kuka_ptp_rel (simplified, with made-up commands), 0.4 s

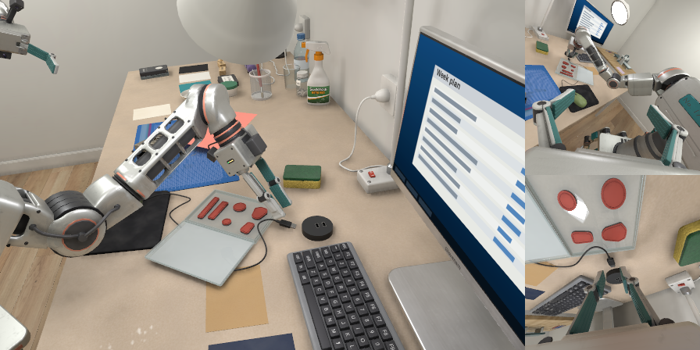R joints 49 12 9 72 15 -123 97, 671 -584 56, 10 -54 -84, 98 22 -2, 34. L joints 62 23 -30 90 -98 106 -57, 529 35 337, -31 -91 -29, -89 17 43, 144. Torso joints 233. Camera 100 -976 582, 67 51 -54, 57 -82 -7

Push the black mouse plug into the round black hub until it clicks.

R: PTP_REL {A1 -1.56, A2 0.89, A3 -0.52, A4 -1.56, A5 0.52, A6 3.61, A7 -2.13}
L: PTP_REL {A1 0.02, A2 -0.05, A3 -0.04, A4 0.00, A5 -0.02, A6 -0.03, A7 0.03}
